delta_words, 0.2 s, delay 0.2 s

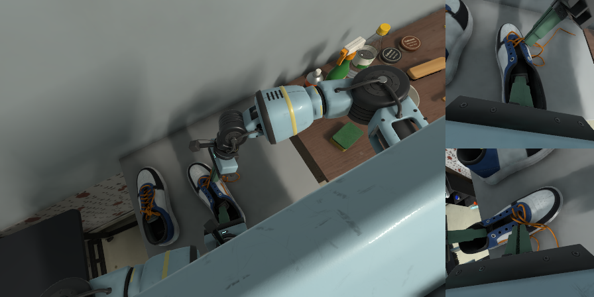R -99 655 139, -34 85 -40, -35 28 89, 3. L -74 663 34, -19 72 67, 96 -2 29, 0. Base. Camera 744, -11 94 33, 99 11 0

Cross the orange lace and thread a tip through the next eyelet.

R right 3 up 3 away 3 ccw 3 open 3 L right 0 open 1 B500500500
